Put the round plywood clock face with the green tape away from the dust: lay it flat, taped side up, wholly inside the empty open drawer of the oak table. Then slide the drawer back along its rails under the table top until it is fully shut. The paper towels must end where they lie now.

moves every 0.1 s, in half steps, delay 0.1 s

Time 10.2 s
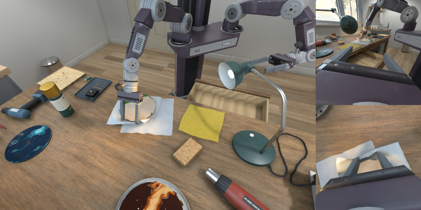C547 R450648363485586452404499528064e488547435 L618621422402507484486521597110e660566463

hold
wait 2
R500500502
hold
hold
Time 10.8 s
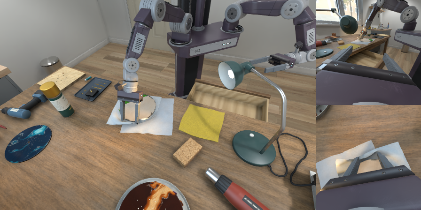C547 R450648363485587452404500528064e487547435 L618621422402507484486521597110e660566463

hold
hold
hold
hold
R500494502
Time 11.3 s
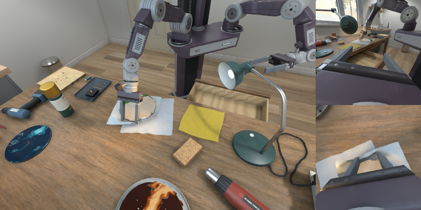C547 R450648363485587452404500528064e487547435 L618621422402507484486521597110e660566463

R500488502
R500482500
R500478500
R500472500
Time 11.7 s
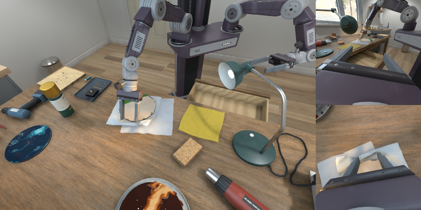C547 R450645362485587452404500528064e488546436 L618621422402507484486521597110e660566463

R500468502
R500478502
hold
hold
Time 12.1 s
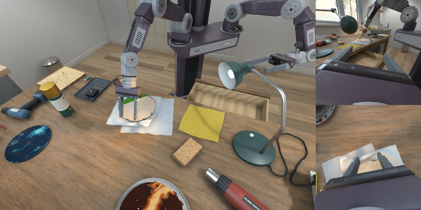C547 R450641362485587452404500528064e489543437 L618621422402507484486521597110e660566463

R500498502
hold
R498496502500500500460
R492498503498502500460
R486504502496504501460
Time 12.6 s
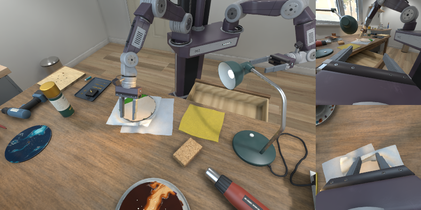C547 R449641362485587452404500529036e489544437 L618621422402507484486521597110e660566463

R484508503494506501476
R484512503494506501500
R486516502494504503500
R492516503496502503500
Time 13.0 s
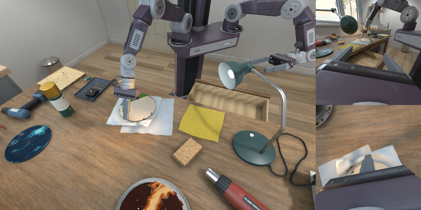C547 R446644363483585450405500532000e487545437 L618621422402507484486521597110e660566463

R496508503
hold
hold
hold
R501504504
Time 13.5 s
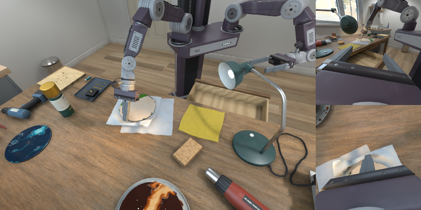C547 R445646363482584449406500533000e486547436 L618621422402507484486521597110e660566463

R501508504
R501510504
R503506504
R503502506
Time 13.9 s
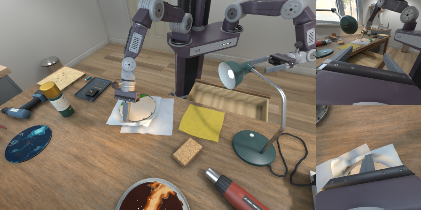C547 R445647363482584449406500533000e486547436 L618621422402507484486521597110e660566463

R503498508
R506498513
R509498519
R512498526
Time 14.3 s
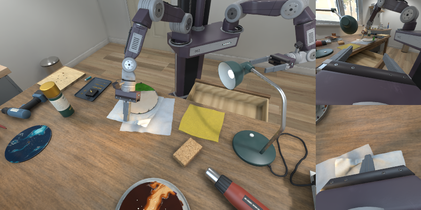C547 R445648364482584449406500533000e486547436 L618621422402507484486521597110e660566463

R515498532
R510496523
R509500521
R509500517
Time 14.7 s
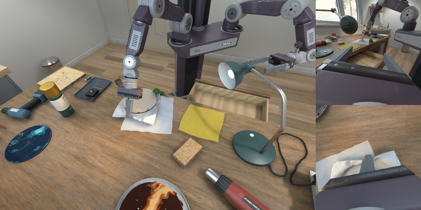C547 R448648369482584449406500533000e486544438 L618621422402507484486521597110e660566463

R506500513
R504498510
hold
hold
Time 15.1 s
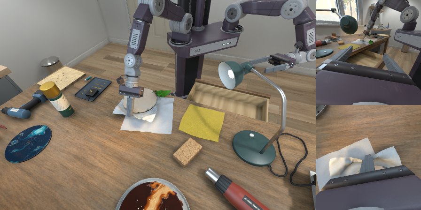C547 R449648371482584449406500533000e487542439 L618621422402507484486521597110e660566463

hold
hold
hold
hold
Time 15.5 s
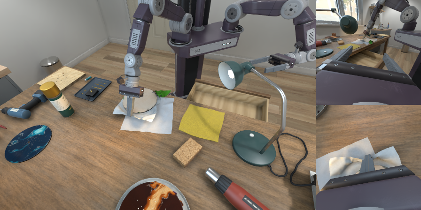C547 R449648371482584449406500533000e487542439 L618621422402507484486521597110e660566463

hold
hold
hold
hold
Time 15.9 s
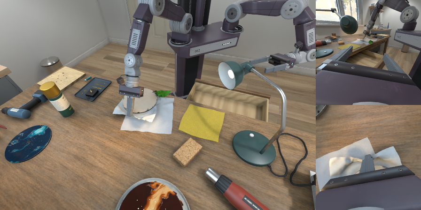C547 R449648371482584449406500533000e487542439 L618621422402507484486521597110e660566463

hold
R500494502
R500486502
R500472502
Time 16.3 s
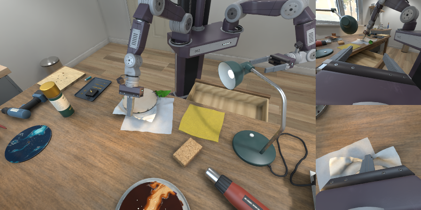C547 R449647371482584449406500533000e487541439 L618621422402507484486521597110e660566463

R503460504
R506454509498500500500
R507454517496498501500
R511466533494496501500
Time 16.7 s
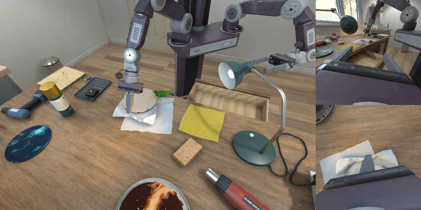C547 R449640372482584448406500533000e489537442 L618621422402507484486521597110e660566463

R515478546492496501500
R519486554490494502500
R523486565488492502500
R524486573486492504500
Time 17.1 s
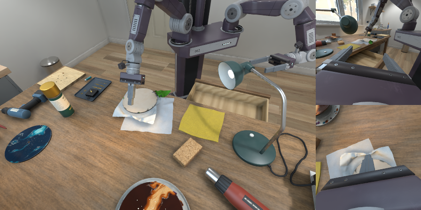C547 R452635380483580443405501530000e490530449 L618621422402507484486521597110e660566463

R524484577485492506500
R526486577485492505500
R528486576484492503500
R526488571486492502500
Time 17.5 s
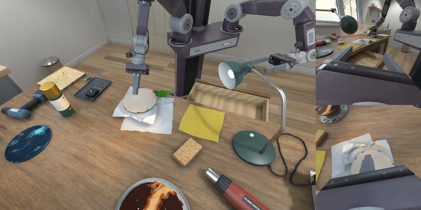C547 R457632396483573434403500525000e490524458 L618621422402507484486521597110e660566463

R521490555490492502500
R514492538494494501500
R509496519496496501500
hold
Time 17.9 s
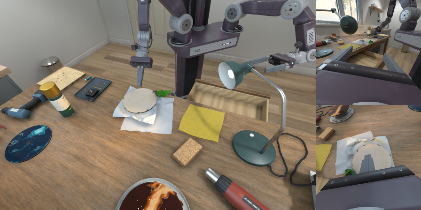C547 R461630408485567428402500520000e487523466 L618621422402507484486521597110e660566463

hold
hold
hold
hold
